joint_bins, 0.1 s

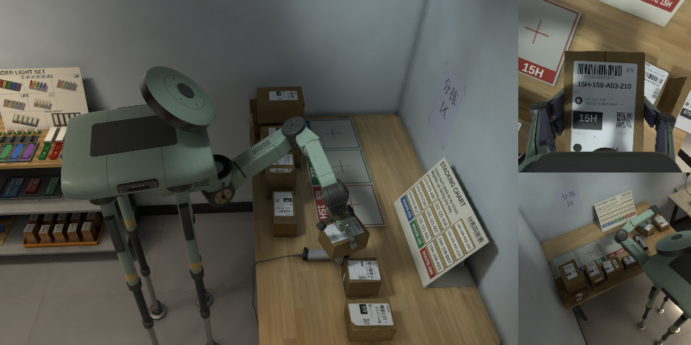R joints -18 112 79 109 83 97 78, 637 -274 192, 30 6 -95, 19 -98 -1, 99. Torso joints 584. Base. Camera 126 -1177 1438, 16 71 -69, 97 -22 -1

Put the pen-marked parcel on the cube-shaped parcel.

137 127 131 117 132 125 145 200 128 128 128 128
